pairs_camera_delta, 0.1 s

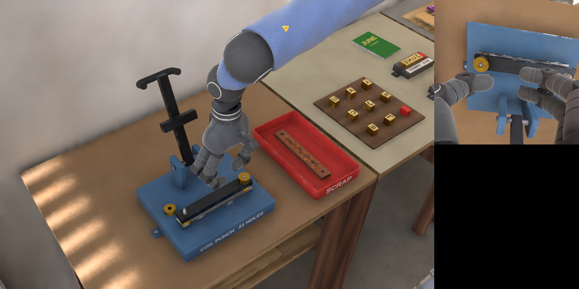R 22 67 1138, 1 71 70, -76 46 -46, 34, tips 0 -29 159, 15 27 160, -15 28 160. Camera 1779, -1 -71 -71

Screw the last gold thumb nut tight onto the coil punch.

position x=-16 y=+5 z=-8 rotation rx=-0.2 ry=-17.7 rz=-17.0 grip=-1 thumb thumb_x=+0 thumb_y=+0 thumb_z=+0 index index_x=+0 index_y=+1 index_z=+0 middle middle_x=+0 middle_y=+0 middle_z=+0
